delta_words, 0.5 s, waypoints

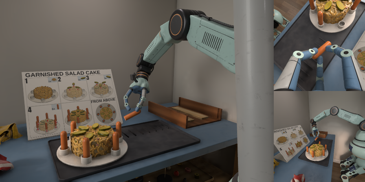R -4 246 863, -19 80 -57, -59 37 72, 24, tips 0 -13 147, 24 14 147, -15 11 147. Base. Camera 352, 0 19 98, 100 -1 0

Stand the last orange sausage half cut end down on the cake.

R left 35 up 10 near 19 tipnear 14 cw 40 tipright 17 close 15t500505498i500500500m506493496 B500500500
